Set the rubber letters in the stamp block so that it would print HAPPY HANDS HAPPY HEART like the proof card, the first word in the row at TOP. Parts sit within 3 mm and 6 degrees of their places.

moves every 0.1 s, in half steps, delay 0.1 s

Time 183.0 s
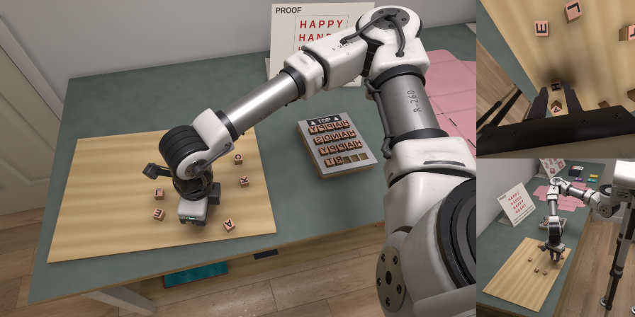C556 R480641306500600500507500600031e560563348

R500518500
R500514500
hold
R500504500
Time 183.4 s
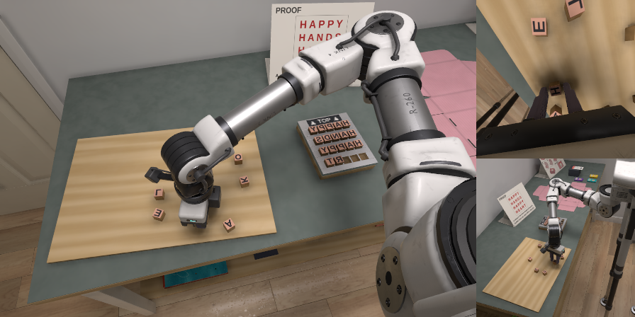C556 R480645307500600500507500600031e559565348

R500502500
R500502500500502500469
hold
hold
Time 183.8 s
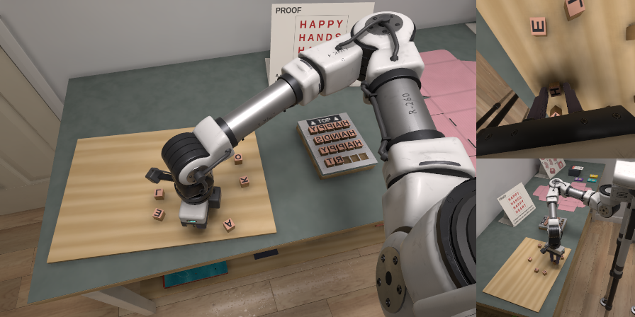C556 R480645307500600500507500600031e559566348

hold
hold
hold
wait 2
R500480500
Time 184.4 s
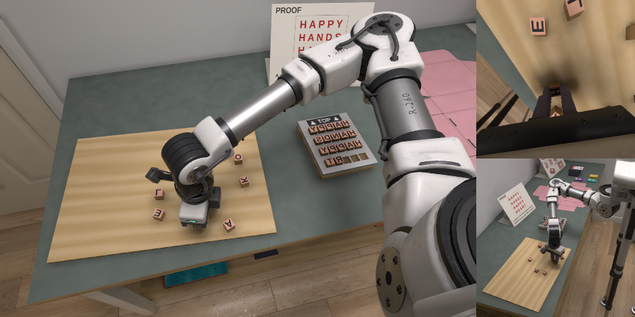C556 R480645307500600500507500600019e559566348

R506460501
R528444512500498500500
R554444522500496500500
R587460534500494500500
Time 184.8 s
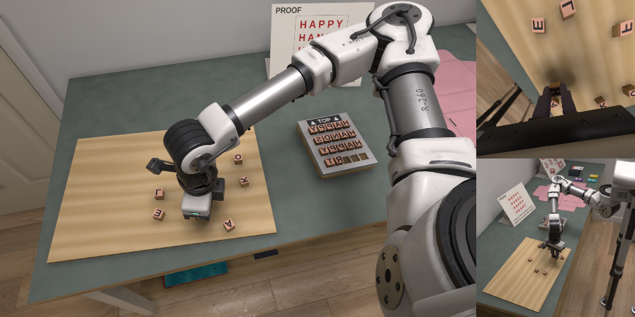C556 R484636308500600500506500600019e563561347

R609480543500492500500
R618494548500490500500
R618500548501488498500e645498429
R619502546501488498500
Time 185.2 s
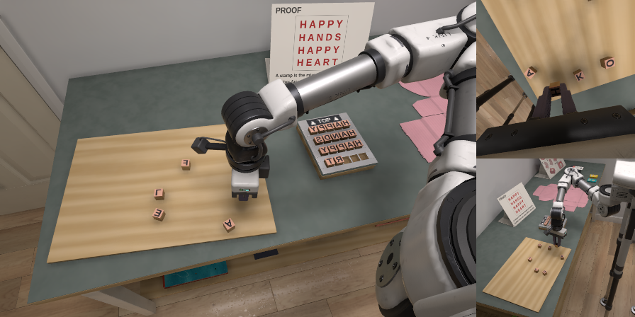C556 R506632317499600500500500600019e590556338

R621500547500490500500
R620500549500490500500
R620500549501488498500
R620500549501488498500
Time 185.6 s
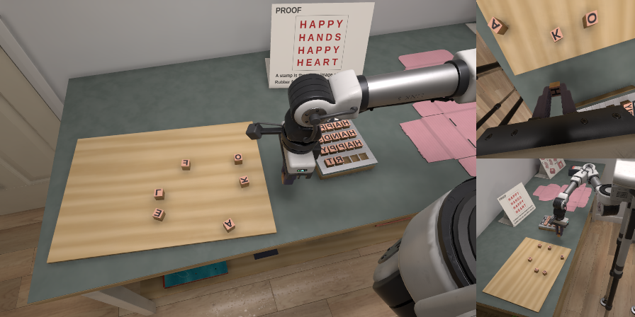C556 R531633328499600500492500600019e618556318

R620500549501488498500
R620500549500488500500
R620500549500488500500
R615502548501490498500
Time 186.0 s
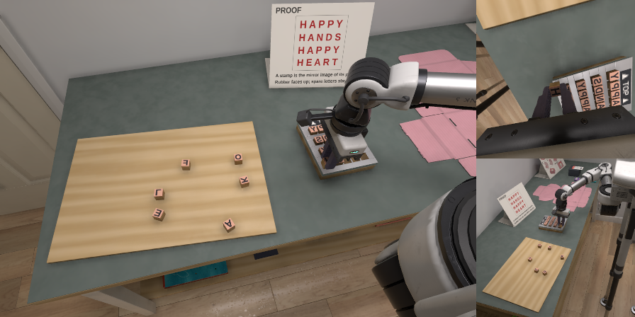C556 R557633338499600500484500599019e633555295

R610504545501490498500
R592508537501490498500e513512457
R571512529
R541514517501496498500
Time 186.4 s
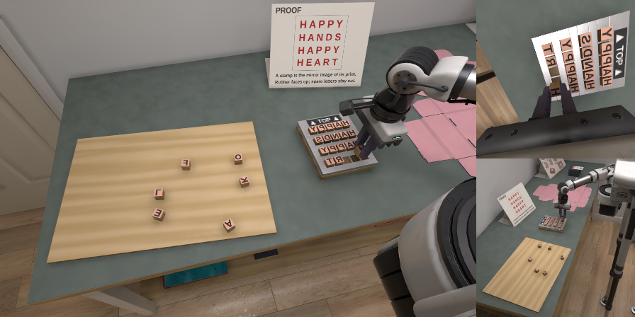C556 R578634347500600500477500597019e638556282

R518512508
hold
hold
R500500500
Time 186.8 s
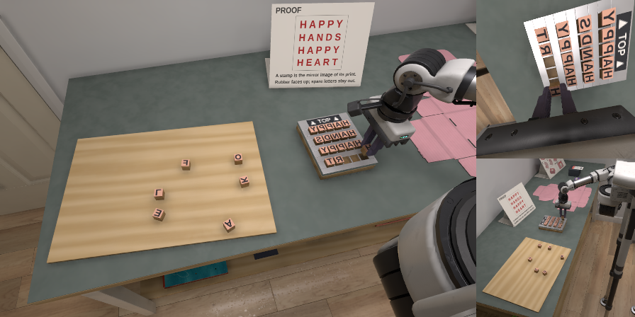C556 R582636348500600500476500597019e639557280

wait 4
R499506497
R499510497497502501500
R499514497
R500514500498500499500
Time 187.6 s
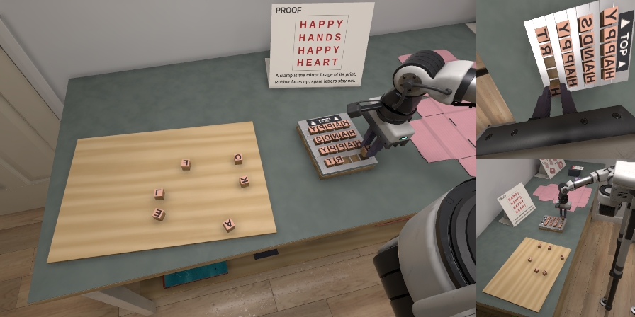C556 R582637348500600500476500597019e639558280

R500512500
R500510500
R500512500
R500514500
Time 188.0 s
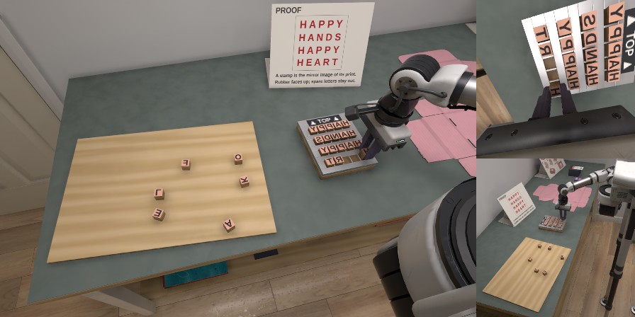C556 R582639348501600499476501597019e639559281

R500512500
R500508500
R500504500
R500502500
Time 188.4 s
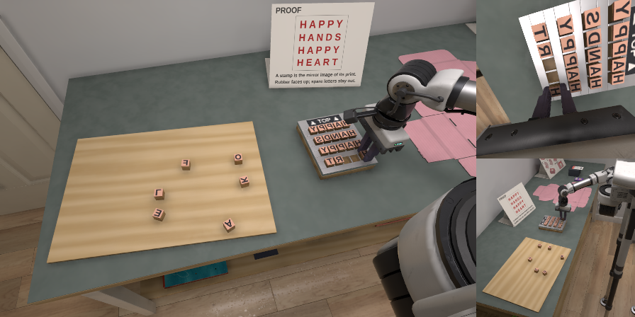C556 R582642348501600499476501597019e639560281

hold
hold
R500502500500500500510
R500502500500500500507
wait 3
R500500500
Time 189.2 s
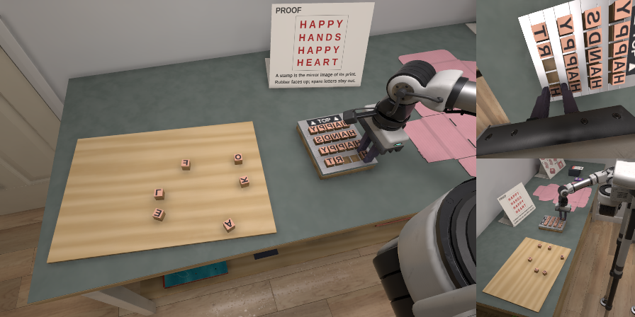C556 R582642348501600499476501597026e639560281

hold
hold
R500482500
R495464497500500500505
R467458490500502500500
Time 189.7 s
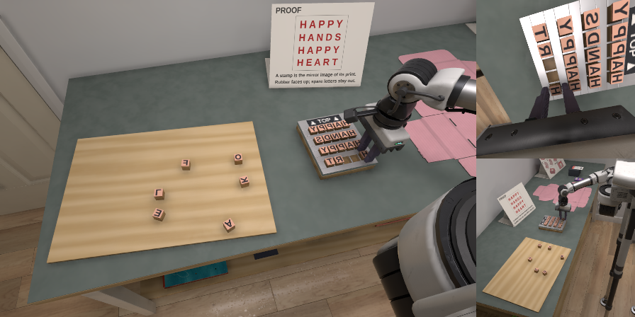C556 R582640348501600499476501597026e639560281

R431466479500504500500
R401478471500508500500
R387490467500512500500
R382498464500514500500e468504583
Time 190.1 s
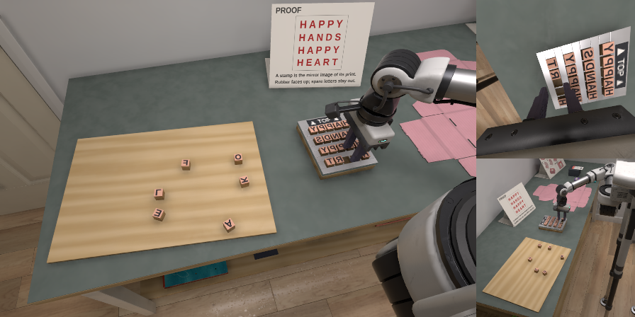C556 R566633343501600499480501598031e636555286

R380500463500516500500
R379500462499516502500
R379500465499516502500
R379500465500516500500
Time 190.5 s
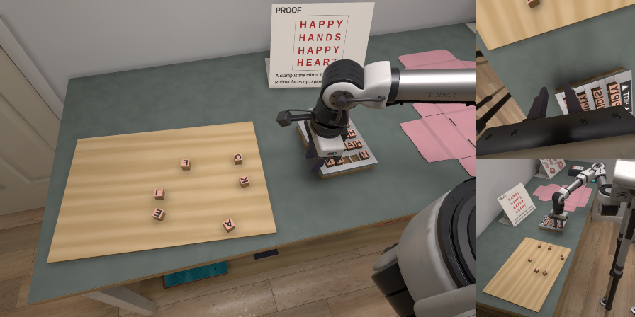C556 R541633335501600499491501600031e627556306

R380500463500516500500
R380500463502516501500
R379500465501516503500
R379500465499516502500e378516582
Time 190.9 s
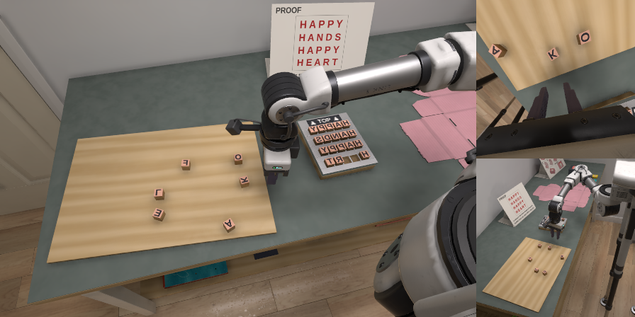C556 R516633327501600500503500600031e608556327

R381500466500516500500e373514572
R382500464500516500500e366512559
R379500465500516500500
R379500465499514502500
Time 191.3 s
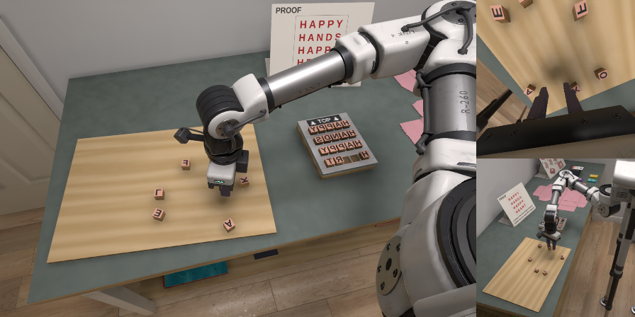C556 R491633320501600500514500599031e581558343

R379500465501514503500
R384504465502514501500
R392508467500514500500
R413518475500510500500
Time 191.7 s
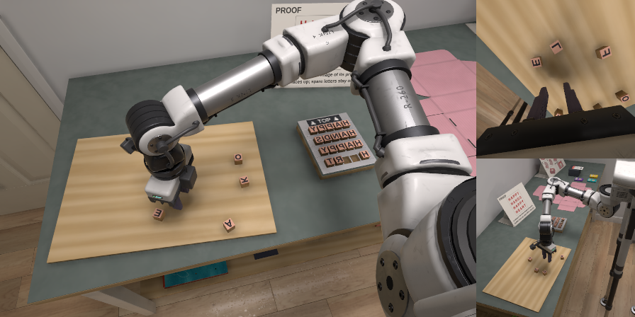C556 R466634312501600500525500597031e552560348

R438526483501506503500
R467524493
R488516497
R499508502500500500500
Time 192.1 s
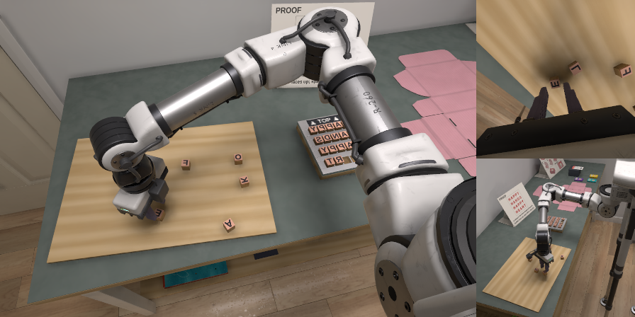C556 R455638308500600500528500596031e536563347

R502504501
hold
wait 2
R500508500
R498516499
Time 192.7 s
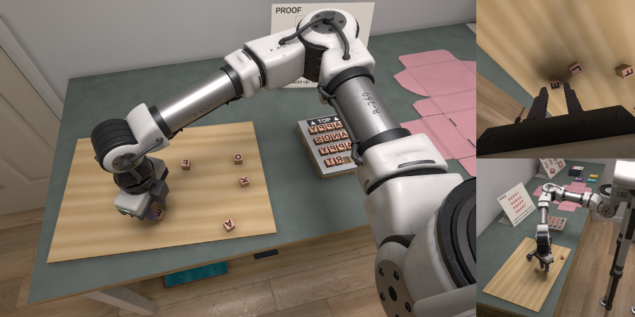C556 R455639308500600500528500596031e536564347

R498522499
R498522499
R500518500
R500512500
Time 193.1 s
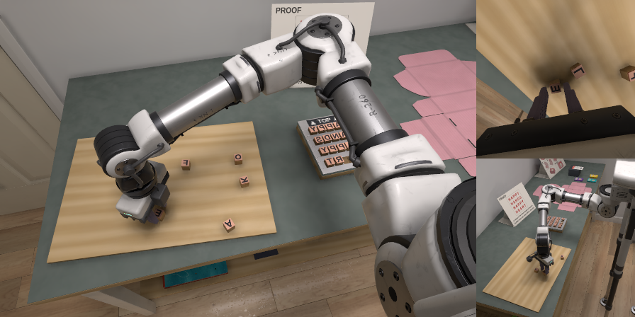C556 R455643308500600500528500596031e535566347

R500508500
hold
R500502500
R500500500500502500469
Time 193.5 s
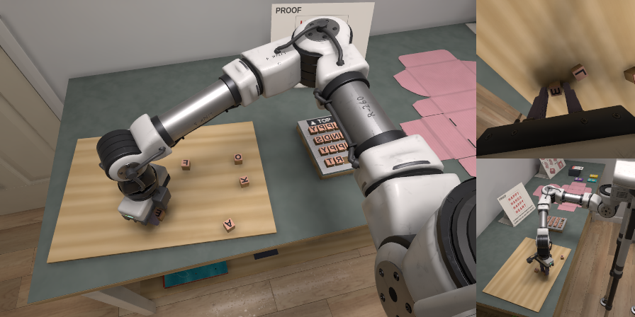C556 R455645308500600500528500596031e535567347

hold
R500500500500500500500
hold
hold
